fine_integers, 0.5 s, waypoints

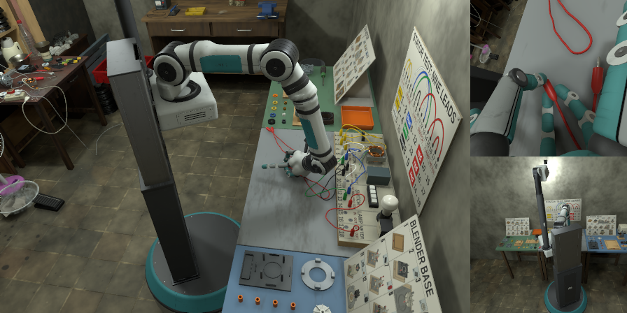R 435 -106 24, -20 76 -62, 16 -60 -79, 18, tips 0 -18 147, 113 -37 129, 11 13 147, -11 13 147, -113 -37 129. Base. Camera -13 -1097 1017, 17 74 -66, 96 -28 -7
43472,-10648,2378,-22210,-2885,1441,1835,0,-1756,14668,11284,-3654,12917,1101,1272,14706,-1147,1274,14682,-11293,-3674,12899,0,0,0

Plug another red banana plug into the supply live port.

43353,-10502,2256,-22145,-2893,1459,0,0,355,13333,10448,-3409,13644,-216,-221,13515,199,-207,13499,-10375,-3351,13644,15,6,0
